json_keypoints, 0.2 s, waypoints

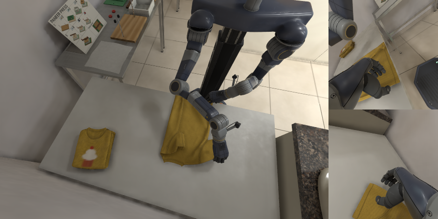R 598 44 62, -3 -2 -100, 87 50 -3, 44, tips 15 17 124, 21 76 125, 4 76 125, -13 77 122, -28 79 109. L 270 -26 56, 0 -1 -100, -9 100 -1, 40, tips 15 -19 124, 21 -74 125, 4 -74 125, -12 -75 121, -28 -77 109. Base. Camera 825 -191 943, -42 -13 -90, -25 97 -3
{"right": {"points": [601.3, 46.4, 181.5, 570.4, 28.4, 62.5, 625.6, 60.3, 60.5], "thumb": [14.8, 17.4, 124.4], "index": [20.7, 76.0, 125.2], "middle": [3.8, 76.2, 124.9], "ring": [-12.6, 76.9, 121.8], "little": [-27.7, 78.7, 109.1]}, "left": {"points": [269.9, -25.5, 176.2, 267.6, 3.5, 56.0, 273.0, -56.1, 56.4], "thumb": [14.7, -19.4, 124.4], "index": [20.8, -74.1, 125.2], "middle": [3.8, -74.4, 125.2], "ring": [-12.3, -74.7, 121.4], "little": [-27.5, -76.9, 109.2]}, "base": [0.0, 0.0, 0.000]}

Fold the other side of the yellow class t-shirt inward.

{"right": {"points": [600.2, 44.9, 137.5, 569.8, 27.6, 18.5, 624.5, 58.7, 16.6], "thumb": [14.8, 17.2, 124.4], "index": [20.7, 76.0, 125.1], "middle": [3.9, 76.3, 124.9], "ring": [-12.5, 77.0, 121.7], "little": [-27.7, 78.9, 109.1]}, "left": {"points": [273.9, -26.9, 137.5, 271.1, -0.9, 17.6, 275.9, -51.7, 17.3], "thumb": [15.1, -26.2, 123.9], "index": [20.8, -71.1, 125.2], "middle": [3.8, -72.2, 125.1], "ring": [-12.3, -70.7, 121.4], "little": [-27.5, -72.9, 109.2]}, "base": [0.4, 0.5, 0.000]}
